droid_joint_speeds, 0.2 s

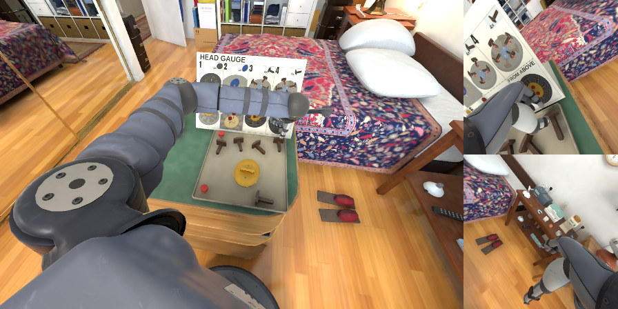R joints 113 43 -93 108 -106 103 -84, 539 -212 294, -1 0 -100, 80 -60 0, 96, tips 15 -12 123, 21 106 124, 4 106 125, -13 107 122, -28 104 102. L joints 78 38 -88 90 43 -85 92, 633 234 60, 0 0 -100, -80 -60 0, 10, tips 15 -29 125, 16 -65 126, 6 -43 74, -10 -40 66, -21 -39 60. Torso joints 595. Base. Camera 109 49 551, 49 41 -77, 64 -77 0

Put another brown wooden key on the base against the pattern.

[0.00, 0.00, 0.00, 0.00, 0.00, 0.00, 0.00, 0.00, 0.000, 0.000, 0.000, 0.000, 0.000, 0.000, 0.000, 0.000, 0.000, 0.000, 0.000, 0.000, 0.000, 0.000, 0.000, -0.12, -0.03, -0.03, -0.07, -0.09, 0.10, 0.04, 0.90, 0.000, 0.000, 0.000, 0.000, 0.000, 0.000, 0.000, 0.000, 0.000, 0.000, 0.000, 0.000, 0.000, 0.000, 0.000, 0.000, 0.000, 0.000, 0.00]
